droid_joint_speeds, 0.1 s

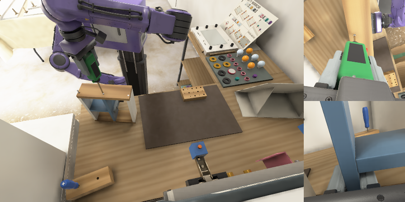R joints 63 1 56 94 -71 123 76, 451 88 101, 98 17 0, 17 -98 0, 20. L joints 116 31 94 94 65 133 98, 456 89 428, 1 0 -100, -98 17 -1, 46. Torso joints 823. Base. Camera 791 418 799, -54 -15 -83, -25 97 -2

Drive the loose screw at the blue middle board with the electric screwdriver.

[0.00, 0.00, 0.00, 0.00, 0.00, 0.00, 0.00, 1.00, -0.01, 0.01, 0.01, 0.03, 0.00, -0.01, 0.02, 0.62, 0.000, 0.000, 0.000, 0.00]
